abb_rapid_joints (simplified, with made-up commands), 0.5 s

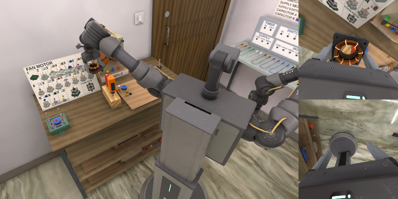R joints 127 15 -134 144 -43 0 -156, 342 -179 915, 0 0 -100, 0 -100 0, 110. L joints 30 137 -66 87 -66 41 -32, 67 767 1071, 1 0 -100, 100 -1 1, 88. Torso joints 675. Base. Camera -587 -133 1762, 61 42 -67, 58 -81 2
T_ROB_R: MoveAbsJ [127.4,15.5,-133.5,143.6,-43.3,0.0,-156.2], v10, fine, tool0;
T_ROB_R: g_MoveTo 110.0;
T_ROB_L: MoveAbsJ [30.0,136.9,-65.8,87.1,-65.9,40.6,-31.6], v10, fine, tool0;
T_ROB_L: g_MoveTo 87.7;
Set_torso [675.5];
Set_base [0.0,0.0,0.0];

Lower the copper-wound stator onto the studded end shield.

T_ROB_R: MoveAbsJ [127.3,15.6,-133.6,143.6,-43.4,-0.1,-156.3], v10, fine, tool0;
T_ROB_L: MoveAbsJ [37.6,141.5,-84.8,83.7,-60.3,41.5,-51.8], v300, fine, tool0;
T_ROB_L: g_MoveTo 78.4;
Set_base [0.1,0.0,0.0];
